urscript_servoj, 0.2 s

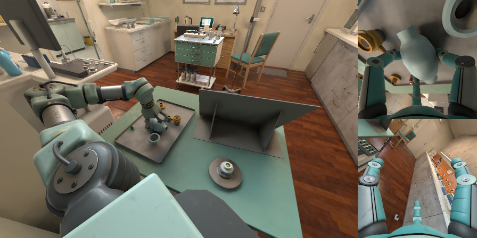R joints -2 126 -81 117 37 103 46, 295 -500 235, 90 43 -7, 42 -83 37, 142, tips 0 -82 147, 71 41 147, -71 41 147. L joints 103 102 -112 119 -133 87 -160, 325 548 45, 23 11 -97, -88 -40 -26, 70, tips 0 47 146, 33 -22 146, -35 -24 146. Torso joints 305. Base. Head 50 42. Camera 76 64 547, 48 57 -67, 77 -64 0
servoj([-0.0432, 2.2031, -1.4198, 2.0432, 0.6377, 1.7915, 0.8105]) # right
rq_move(0) # right
set_thumb([0.000, -0.082, 0.147]) # right
set_index([0.071, 0.041, 0.147]) # right
set_middle([-0.071, 0.041, 0.147]) # right
servoj([1.7984, 1.7754, -1.9475, 2.0791, -2.3135, 1.5117, -2.7934]) # left
rq_move(129) # left
set_thumb([0.000, 0.047, 0.146]) # left
set_index([0.033, -0.022, 0.146]) # left
set_middle([-0.035, -0.024, 0.146]) # left
set_torso([0.305])
set_base([0.000, 0.000, 0.0000])
set_head([0.8716, 0.7337])

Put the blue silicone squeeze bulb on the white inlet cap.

servoj([1.7985, 1.7754, -1.9482, 2.0795, -2.3143, 1.5117, -2.7929]) # left
rq_move(156) # left
set_thumb([0.000, 0.029, 0.143]) # left
set_index([0.024, -0.008, 0.142]) # left
set_middle([-0.022, -0.007, 0.141]) # left
set_head([0.8701, 0.7335])
